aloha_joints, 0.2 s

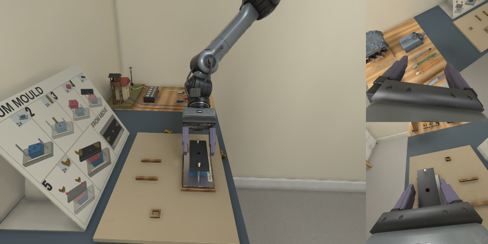R joints 41 62 -87 93 -29 28 -158, 360 -206 88, 0 81 -59, 100 0 0, 63. L joints -38 43 38 127 -65 -12 -139, 358 389 248, 57 -35 -74, -64 -75 -14, 94. Torso joints 723. Base. Camera 396 308 432, 2 -89 -45, -100 -3 2
[-0.661, 0.750, 0.669, 2.212, -1.142, -0.216, -2.419, 1.00, 0.717, 1.074, -1.521, 1.615, -0.499, 0.487, -2.750, 0.67, 0.723, 0.000, 0.000, 0.000]

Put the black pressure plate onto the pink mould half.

[-0.661, 0.750, 0.669, 2.212, -1.142, -0.216, -2.418, 1.00, 0.717, 1.074, -1.521, 1.615, -0.499, 0.488, -2.750, 0.72, 0.723, 0.000, 0.000, 0.000]
